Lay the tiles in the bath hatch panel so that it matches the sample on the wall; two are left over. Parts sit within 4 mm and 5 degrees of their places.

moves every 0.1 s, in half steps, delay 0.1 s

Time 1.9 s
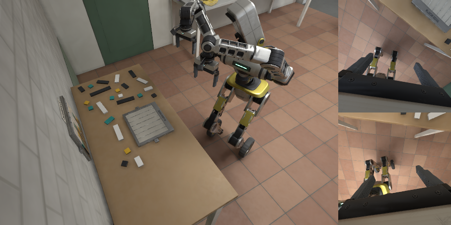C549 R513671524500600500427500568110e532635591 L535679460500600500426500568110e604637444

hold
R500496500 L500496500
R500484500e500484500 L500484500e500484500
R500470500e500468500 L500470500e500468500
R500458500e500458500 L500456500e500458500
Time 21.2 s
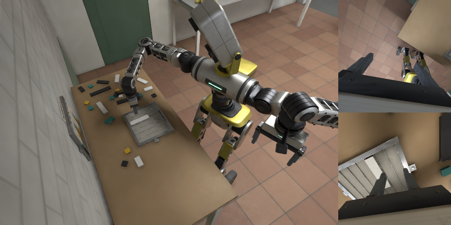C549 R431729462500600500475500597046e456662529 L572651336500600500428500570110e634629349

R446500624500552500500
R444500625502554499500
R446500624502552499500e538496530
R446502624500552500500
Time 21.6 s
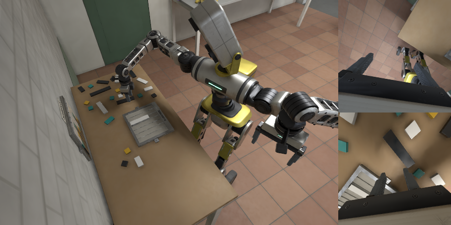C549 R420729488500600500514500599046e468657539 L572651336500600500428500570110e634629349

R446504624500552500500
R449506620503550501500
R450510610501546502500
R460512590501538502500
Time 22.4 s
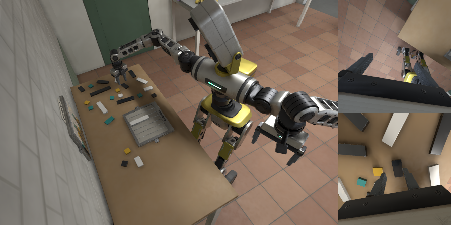C549 R402732529500600500567500574046e471657542 L572651336500600500428500570110e634629349

hold
hold
R506506499501504502500
R511514499498506501500
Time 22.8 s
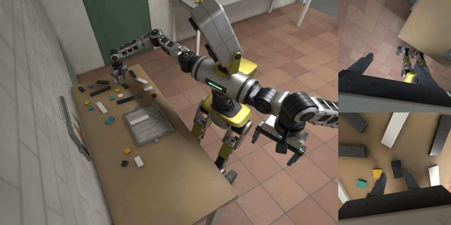C549 R402732529501600500567499574046e470657541 L572651335500600500428500570110e634629349

R512520501500506500500
R507524501500504500500
R505528502
R503528501500502500500
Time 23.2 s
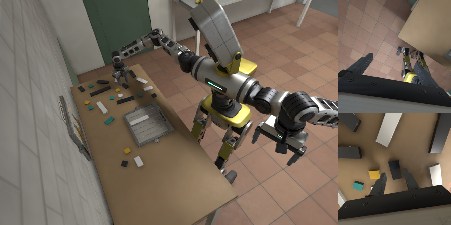C549 R404736529500600500570500571046e471657542 L572651335500600500428500570110e634629349

R500520500
R500510500500500500477
hold
hold
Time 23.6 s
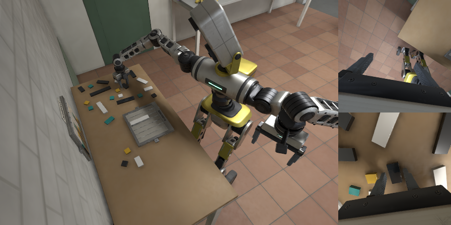C549 R404740529500600500571500571031e470657541 L571651335500600500428500570110e634629349

hold
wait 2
R500488500500500500490
R501474497
R509460487500496500500e520498512
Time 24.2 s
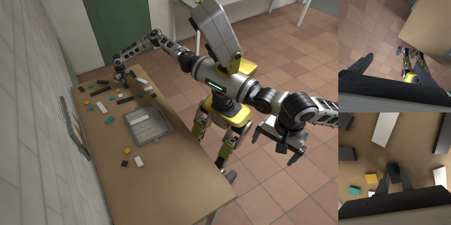C549 R404739529500600500571500571029e470657541 L571651336500600500428500570110e634629349

R520452470500490500500e526496516
R540460442500480500500e526494516
R558474415500470500500e525490514
R571488397500462500500e519496511
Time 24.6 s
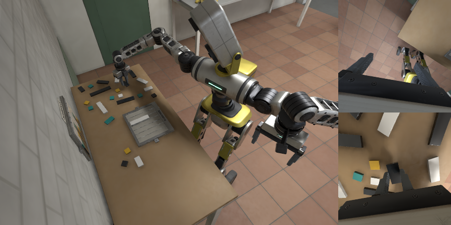C549 R409731523500600500565500576029e475656544 L572651336500600500428500570110e634629349

R577494387499460498500
R578498384499460498500
R580502383499458498500
R579502382499458498500
